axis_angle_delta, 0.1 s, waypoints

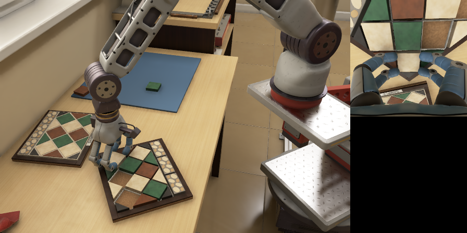R 916 -50 18, 0 0 -100, 79 62 0, 40, tips 19 -28 131, 18 28 130, -18 28 130, -18 -28 130. Base. Camera 1085 645 670, -37 -72 -59, -89 46 0

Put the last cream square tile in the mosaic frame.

position: 0.0 0.0 -0.1; rotation: 0.77 0.36 0.53 0.3; gripper: 4.2; thumb: 0.0 -0.1 0.0; index: 0.0 0.1 0.0; middle: 0.0 0.1 0.0; ring: 0.0 -0.1 0.0
base: 0.0 0.0 0.0
